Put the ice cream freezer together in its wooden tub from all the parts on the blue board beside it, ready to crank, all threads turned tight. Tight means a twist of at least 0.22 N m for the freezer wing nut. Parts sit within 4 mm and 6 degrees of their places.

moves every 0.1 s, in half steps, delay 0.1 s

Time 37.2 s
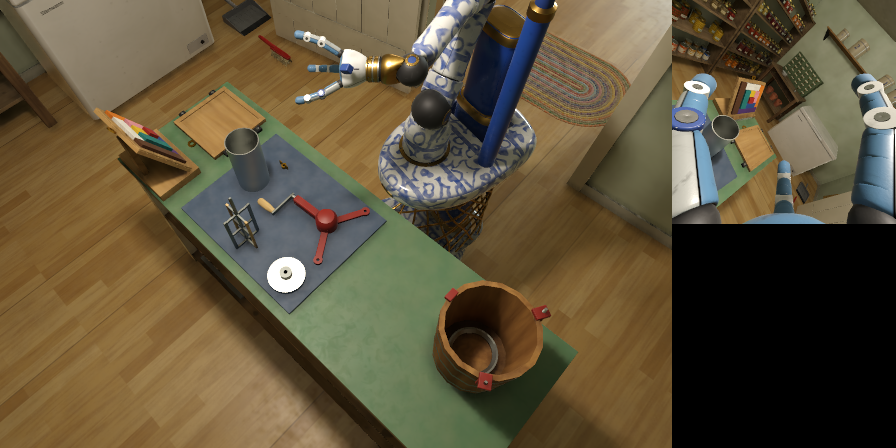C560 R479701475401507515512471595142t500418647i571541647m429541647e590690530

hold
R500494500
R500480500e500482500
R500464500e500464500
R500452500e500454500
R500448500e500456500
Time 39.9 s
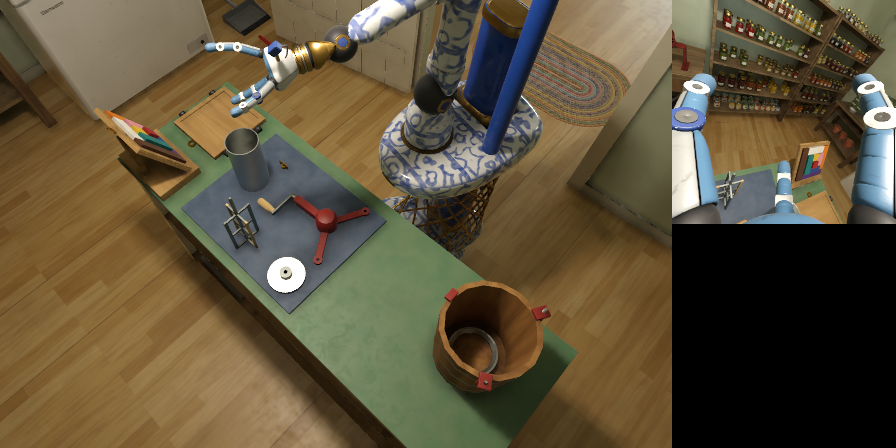C560 R438683441407515465467512594142t500418647i571541647m429541647e571662499

R413662564495508416500
R433672596500524411500
R456666612501534415500
R474650617505540422500e390530493
R493628610509542431500e401534501
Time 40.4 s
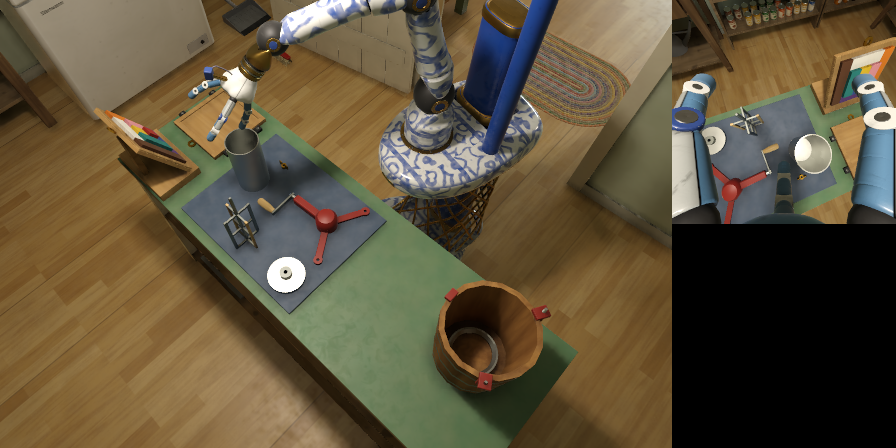C560 R421727462438574476500531595142t500418647i571541647m429541647e542664491

R504606600510542442500e416534505
R509580584510538455500e434530505
R510554562509528469500e452524505
R507530537507516481500
R503512516503508492500
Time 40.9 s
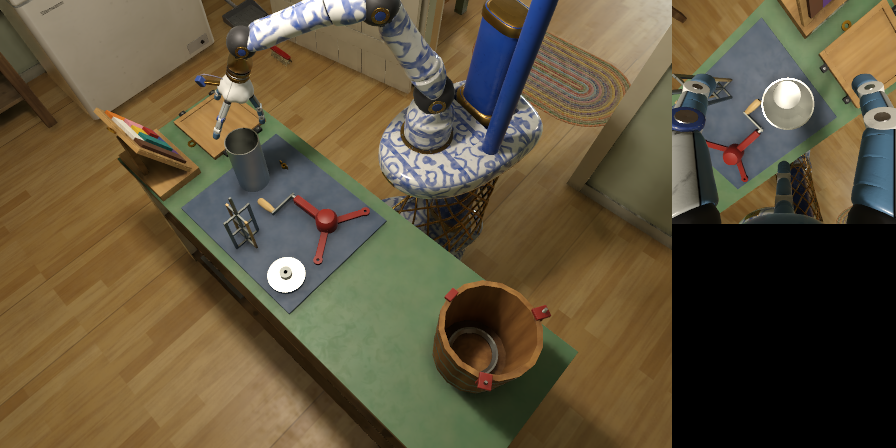C560 R423750485470595497540516590142t500418647i571541647m429541647e522672492

hold
R502500499502500499500
hold
Rt500502500i499499500m501499500
R500520500t500505500i496498500m504498500
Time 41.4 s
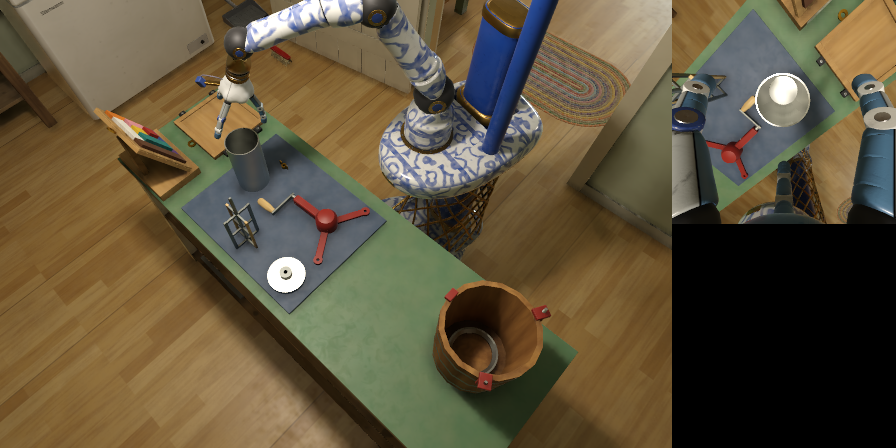C560 R423751486472596498542514590142t500418647i571541647m429541647e520673492

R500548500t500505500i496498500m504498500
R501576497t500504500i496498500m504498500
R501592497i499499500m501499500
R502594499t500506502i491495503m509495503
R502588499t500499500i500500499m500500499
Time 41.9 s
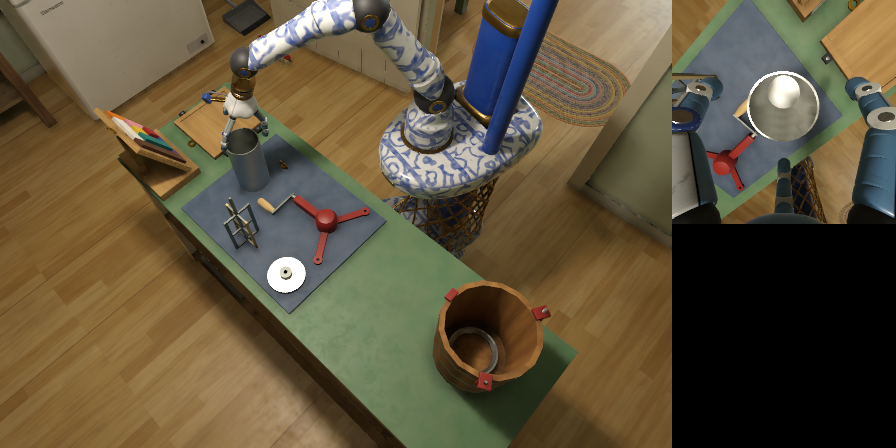C560 R423768485473596498542514590135t500425647i565538647m435538647e516675491

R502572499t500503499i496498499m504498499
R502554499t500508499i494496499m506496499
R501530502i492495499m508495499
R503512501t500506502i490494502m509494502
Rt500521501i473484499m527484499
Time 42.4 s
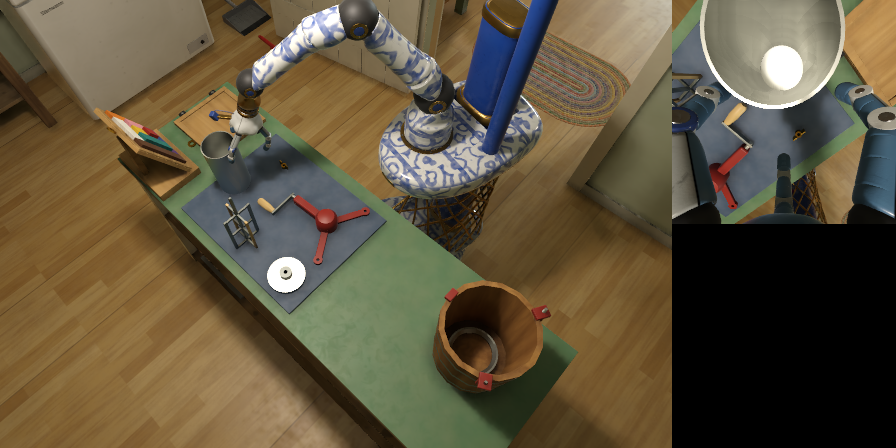C560 R423782485472596498542514590114t500434647i556532647m444532647e510680490

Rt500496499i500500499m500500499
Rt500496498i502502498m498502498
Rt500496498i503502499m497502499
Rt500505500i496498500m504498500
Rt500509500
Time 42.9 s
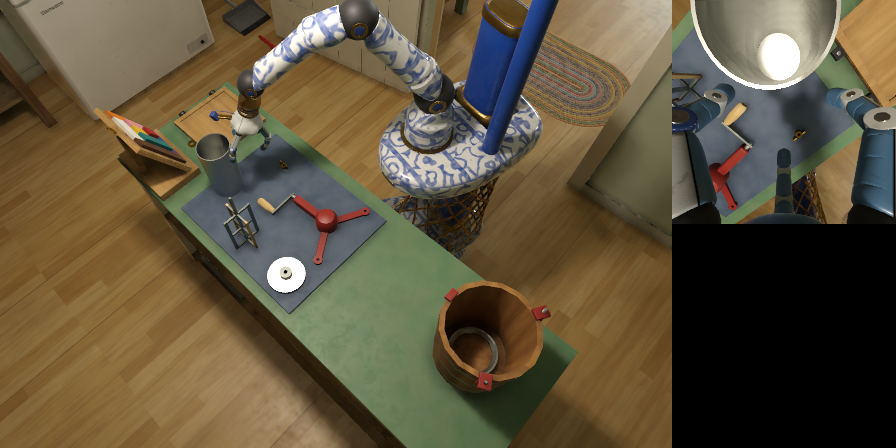C560 R424782485472596498542514590098t500438647i547527647m453527647e510680490

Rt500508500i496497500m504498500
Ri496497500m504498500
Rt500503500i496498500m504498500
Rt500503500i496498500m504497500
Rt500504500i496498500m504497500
